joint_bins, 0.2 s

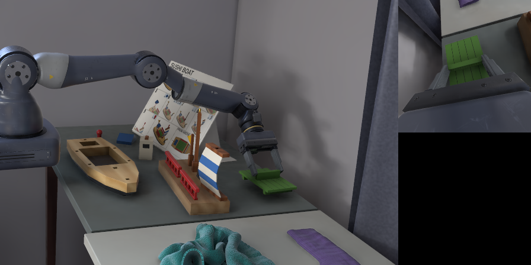R joints 5 94 10 -48 75 -83, 743 -227 66, 1 -73 -68, -100 -1 0, 79. Torso joints 577. Base. Camera -252 -1737 689, 43 86 -28, 90 -43 8

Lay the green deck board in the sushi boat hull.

128 103 156 127 126 130 161 128 128 128 128
